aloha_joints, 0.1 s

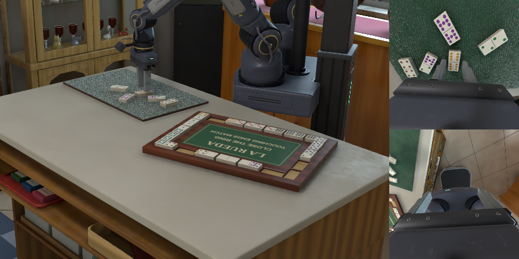R joints -52 16 -2 90 -12 89 52, 309 3 316, 0 0 -100, 0 -100 0, 110. L joints 42 26 28 108 -42 50 61, 405 356 42, 0 0 -100, 77 -63 0, 37. Torso joints 482. Base. Camera -448 2178 713, 32 -87 -38, -93 -35 3
[0.740, 0.448, 0.489, 1.894, -0.731, 0.879, 1.071, 0.33, -0.913, 0.277, -0.034, 1.579, -0.211, 1.561, 0.911, 1.00, 0.482, 0.000, 0.000, 0.000]

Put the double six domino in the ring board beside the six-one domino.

[0.734, 0.474, 0.471, 1.900, -0.756, 0.852, 1.088, 0.33, -0.913, 0.277, -0.034, 1.579, -0.211, 1.561, 0.911, 1.00, 0.482, 0.000, 0.000, 0.000]
